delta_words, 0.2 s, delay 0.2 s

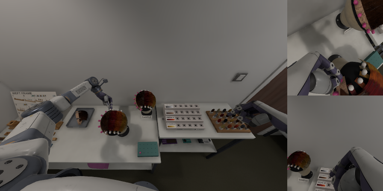R 367 335 231, -57 76 32, 18 -26 95, 0, tips 21 44 81, 18 48 125, 6 44 75, -10 40 66, -22 39 59. L -255 574 457, 33 53 -78, -31 -72 -62, 0, tips 15 -44 123, 24 -50 125, 6 -50 124, -10 -41 58, -21 -40 52. Base. Head 13 44. Camera 856, 0 70 72, 100 0 0

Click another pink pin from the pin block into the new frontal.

R right 1 near 1 tipaway 0t500500500i500500500m500500500r500500500l500500500 L left 1 up 4 away 8 tipaway 0 open 19t500516501i500485501m500485501r500501508l500500504 B500500500
